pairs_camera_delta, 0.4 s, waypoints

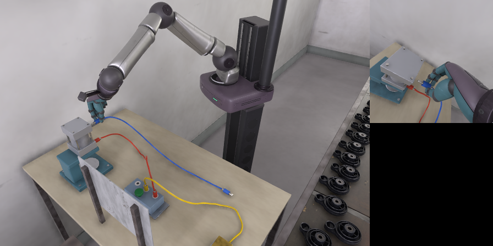R -344 -19 1067, -1 81 58, -75 -39 53, 9, tips 15 33 124, 25 57 126, 6 57 125, -10 43 56, -22 41 51. Base. Camera 861, -1 -80 -60

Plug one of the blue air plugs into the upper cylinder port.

position x=-5 y=+3 z=-4 rotation rx=+0.4 ry=+1.0 rz=+0.3 grip=-9 thumb thumb_x=+3 thumb_y=+21 thumb_z=-8 index index_x=-3 index_y=-13 index_z=-6 middle middle_x=-1 middle_y=-8 middle_z=-4 ring ring_x=+0 ring_y=+0 ring_z=+0 little little_x=+1 little_y=+0 little_z=+1
